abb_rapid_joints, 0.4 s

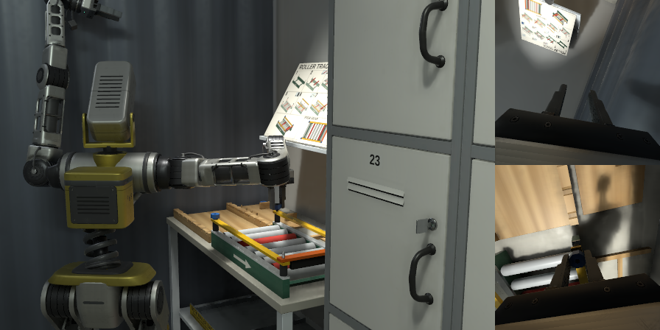R joints 78 114 -69 117 -83 96 -27, 239 -506 115, 1 -2 -100, 52 -85 3, 27. L joints 168 -7 129 18 111 102 163, 312 44 757, 40 -87 -28, 88 45 -13, 41. Torso joints 357. Camera -1574 -544 551, 98 8 -16, 7 -100 -1
T_ROB_R: MoveAbsJ [78.0,113.8,-69.4,116.6,-82.7,95.8,-27.3], vmax, fine, tool0;
T_ROB_R: g_MoveTo 27.1;
T_ROB_L: MoveAbsJ [167.9,-6.7,129.2,18.3,111.1,102.1,162.6], vmax, fine, tool0;
T_ROB_L: g_MoveTo 40.7;
Set_torso [356.6];

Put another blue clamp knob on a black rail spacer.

T_ROB_R: MoveAbsJ [76.9,114.1,-69.1,117.1,-83.0,94.7,-15.5], vmax, fine, tool0;
T_ROB_R: g_MoveTo 0.1;
T_ROB_L: MoveAbsJ [167.8,-6.7,129.2,18.0,111.1,102.1,162.7], vmax, fine, tool0;
